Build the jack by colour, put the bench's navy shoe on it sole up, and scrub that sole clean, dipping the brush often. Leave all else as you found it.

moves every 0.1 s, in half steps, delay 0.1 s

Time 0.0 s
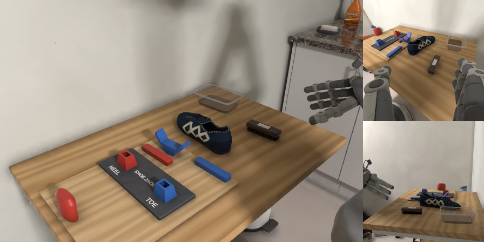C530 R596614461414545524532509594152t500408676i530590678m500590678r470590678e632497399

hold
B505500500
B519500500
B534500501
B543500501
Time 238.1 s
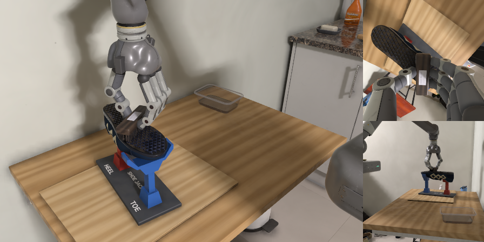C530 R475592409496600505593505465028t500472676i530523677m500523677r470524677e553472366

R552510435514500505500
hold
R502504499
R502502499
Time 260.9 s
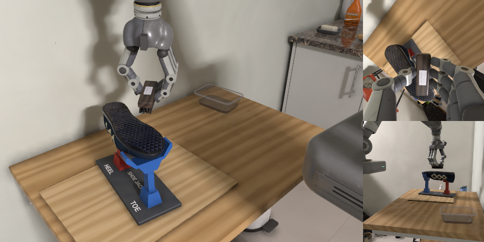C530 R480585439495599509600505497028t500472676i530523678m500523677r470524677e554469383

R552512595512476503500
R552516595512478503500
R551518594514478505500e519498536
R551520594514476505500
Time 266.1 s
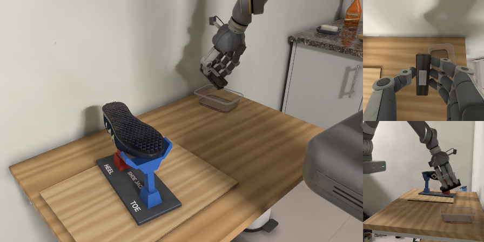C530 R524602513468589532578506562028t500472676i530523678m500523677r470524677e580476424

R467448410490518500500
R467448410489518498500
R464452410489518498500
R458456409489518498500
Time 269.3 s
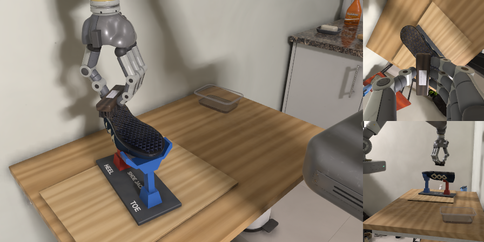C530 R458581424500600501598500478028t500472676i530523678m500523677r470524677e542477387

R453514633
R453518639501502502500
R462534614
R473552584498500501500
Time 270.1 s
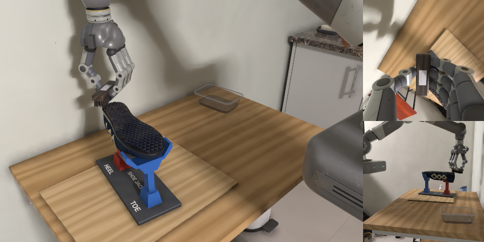C530 R448593454500600499597499478028t500472676i530523678m500523677r470524677e528495403

R563498397e556418444
R563500387503500500500
R565502386
R566502387
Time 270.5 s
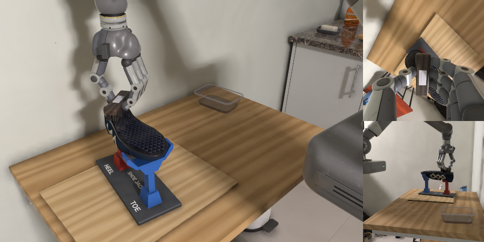C530 R462592430499600501597502477028t500472676i530523678m500523677r470524677e541478390

R527496458502500499500
R468488555
R433490616
R428498629496500498500
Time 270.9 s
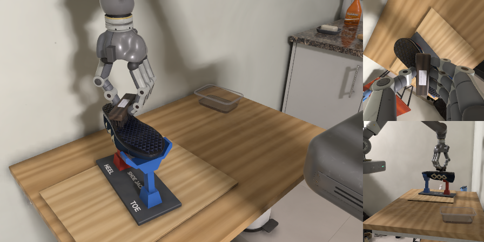C530 R459591436499600502597501477028t500472676i530523678m500523677r470524677e539480391

R437504613
R442510597497500500500
R447514581
R484510526
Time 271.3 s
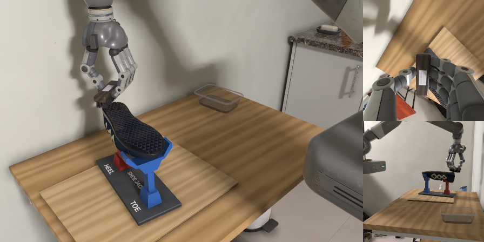C530 R446593457501600499597499478028t500472676i530523678m500523677r470524677e526499405

R530500456e529452479
R556492410
R566498390
R567502382503500500500
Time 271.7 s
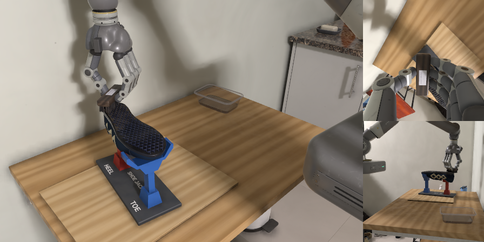C530 R455593442499600500597500477028t500472676i530523678m500523677r470524677e535485397

R572502375
R562502398502500499500
R506492488
R452486580
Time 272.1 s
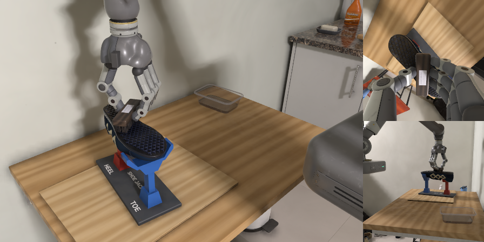C530 R465592425498600502597502477028t500472676i530523678m500523677r470524677e544475386

R429494626
R430502625
R438504605497500500500
R444510590
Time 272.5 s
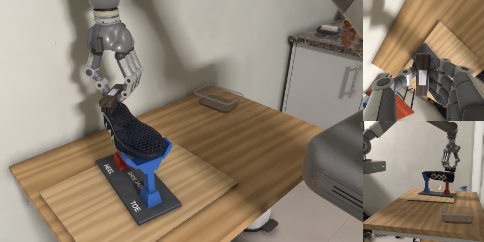C530 R450591450501600500597499477028t500472676i530523678m500523677r470524677e530492400

R460514564498500501500
R503506498
R540496436e540434466
R560494399
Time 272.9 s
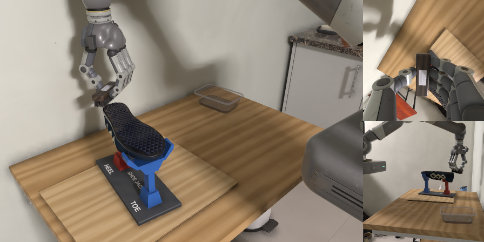C530 R450593451500600499597499477028t500472676i530523678m500523677r470524677e529493402

R568500386
R570502379503500500500
R574504374
R541498431502500499500
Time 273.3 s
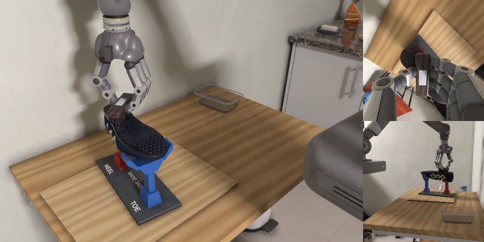C530 R465593426498600501597502477028t500472676i530523678m500523677r470524677e544476387

R481488531
R438488605
R427498630
R433504618497500500500
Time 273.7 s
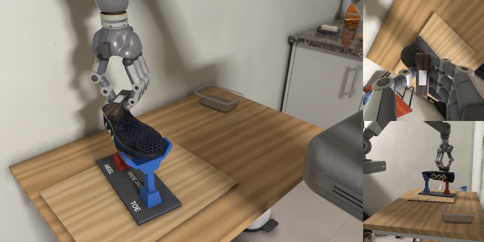C530 R456591441500600501597501477028t500472676i530523678m500523677r470524677e535484394

R442508600497500500500
R445512587497500500500
R476510538
R522504469e522464486
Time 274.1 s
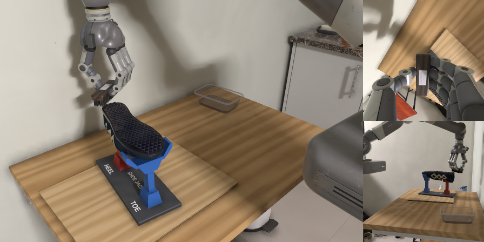C530 R446594458501600499597498477028t500472676i530523678m500523677r470524677e525500406

R551492418
R565496393
R567502382503498500500
R571500377
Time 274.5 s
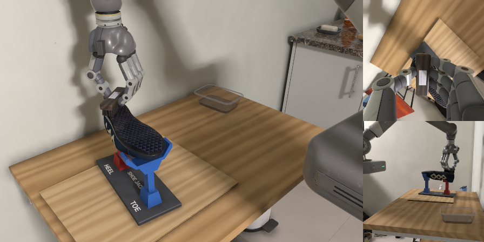C530 R458593437499600501597501477028t500472676i530523678m500523677r470524677e537482393

R572502381502500499500
R546504424
R517502473
hold
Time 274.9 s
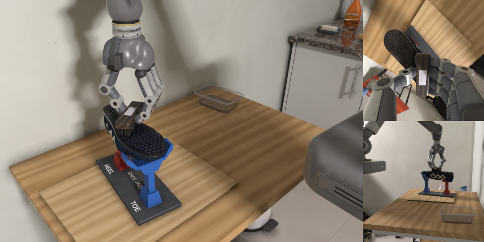C530 R468593420499600502597502477028t500472676i530523678m500523677r470524677e547473384

hold
hold
hold
hold
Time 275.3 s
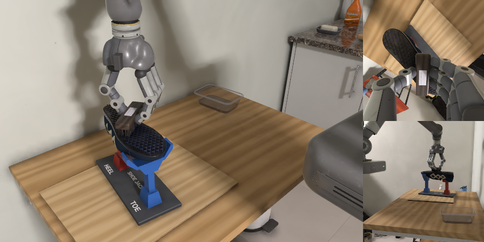C530 R468593420499600501597501477028t500472676i530523678m500523677r470524677e546473384

hold
R505478506500498500500
R511456519501494502500
R527458550508488504500
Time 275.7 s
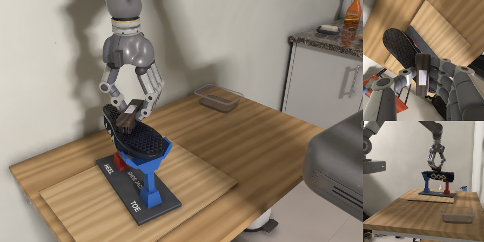C530 R469588422499600502598502479028t500472676i530523678m500523677r470524677e549471384

R544476577512480506500
R552492591512476506500i500486495m500486496
R554502594515476507500
R553510593515476507500
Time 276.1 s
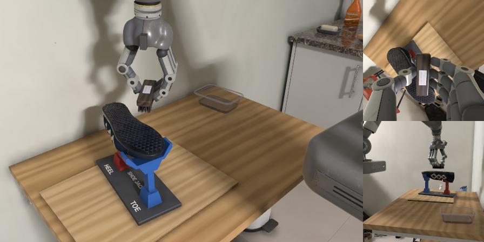C530 R480586441493599511600507496028t500472676i530523678m500523677r470524677e557468387

R551512594515476507500
R552516595515476507500
R553518593515476507500
R554518592515476507500
